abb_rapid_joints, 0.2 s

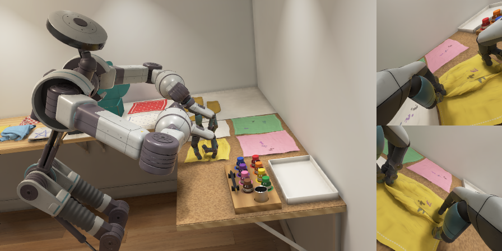R joints 101 40 -91 129 32 -91 93, 605 -34 21, 0 1 -100, 100 -6 0, 25, tips 21 26 153, 22 89 155, 8 54 93. L joints 100 58 -85 131 37 -76 75, 624 158 49, 0 0 -100, -100 5 0, 0, tips 20 -51 152, 35 -61 154, 6 -67 152. Torso joints 377. Base. Camera 589 -1621 759, -3 94 -34, 99 -2 -13
T_ROB_R: MoveAbsJ [101.1,39.8,-90.7,128.8,32.4,-90.7,93.1], vmax, fine, tool0;
T_ROB_R: g_MoveTo 24.8;
T_ROB_R: Set_thumb [21.2,26.4,153.2];
T_ROB_R: Set_index [22.4,89.1,154.7];
T_ROB_R: Set_middle [8.4,53.9,93.3];
T_ROB_L: MoveAbsJ [100.4,58.0,-85.1,131.4,37.5,-76.3,75.5], vmax, fine, tool0;
T_ROB_L: g_MoveTo 0.0;
T_ROB_L: Set_thumb [20.1,-50.8,151.7];
T_ROB_L: Set_index [34.6,-60.7,154.5];
T_ROB_L: Set_middle [5.9,-66.8,152.3];
Set_torso [376.6];
Set_base [0.0,0.0,0.0];

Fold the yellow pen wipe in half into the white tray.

T_ROB_R: MoveAbsJ [100.8,39.8,-90.8,128.6,31.9,-90.5,93.1], vmax, fine, tool0;
T_ROB_R: g_MoveTo 23.3;
T_ROB_R: Set_thumb [21.4,28.7,153.2];
T_ROB_R: Set_index [21.8,87.5,154.7];
T_ROB_R: Set_middle [8.4,54.0,93.4];
T_ROB_L: MoveAbsJ [100.4,57.9,-85.1,131.3,37.5,-76.3,75.4], vmax, fine, tool0;
T_ROB_L: Set_thumb [24.2,-73.3,142.6];
T_ROB_L: Set_index [28.2,-43.4,146.5];
T_ROB_L: Set_middle [6.4,-62.9,150.9];
Set_base [-0.1,-0.2,0.0];
